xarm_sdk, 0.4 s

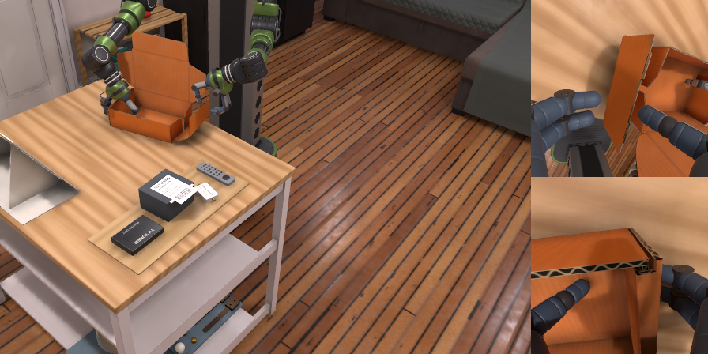R 634 -100 14, -6 -3 -100, 3 -100 3, 61, tips 0 -40 138, 12 38 139, -12 38 139. L 586 220 124, 16 -39 -90, 19 -89 42, 39, tips 0 27 130, 12 -26 131, -12 -32 132. Base. Camera 1905 958 1051, -73 -28 -63, -40 91 6
right.set_servo_cartesian([633.7, -100.0, 13.6, 178.2, 3.5, 1.9])
right.set_gripper_position(409)
right.move_thumb(0.0, -39.8, 138.0)
right.move_index(11.5, 38.4, 139.3)
right.move_middle(-11.5, 37.8, 139.0)
left.set_servo_cartesian([585.5, 220.3, 124.1, 155.0, -3.8, 14.1])
left.set_gripper_position(262)
left.move_thumb(0.0, 27.0, 129.8)
left.move_index(11.5, -25.9, 130.6)
left.move_middle(-11.5, -32.0, 131.7)
base.move(0.0, 0.0, 0.0)

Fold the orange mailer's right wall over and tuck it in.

right.set_servo_cartesian([632.4, -100.2, 3.1, 176.4, 3.8, 1.3])
right.set_gripper_position(460)
right.move_thumb(0.0, -46.8, 140.0)
right.move_index(11.5, 37.7, 138.9)
right.move_middle(-11.5, 38.1, 139.0)
left.set_servo_cartesian([595.5, 261.1, 51.9, 142.9, -3.9, 14.3])
left.set_gripper_position(248)
left.move_thumb(0.0, 27.4, 129.7)
left.move_index(11.5, -26.0, 130.6)
left.move_middle(-11.5, -26.0, 130.8)
base.move(0.0, 0.1, 0.0)
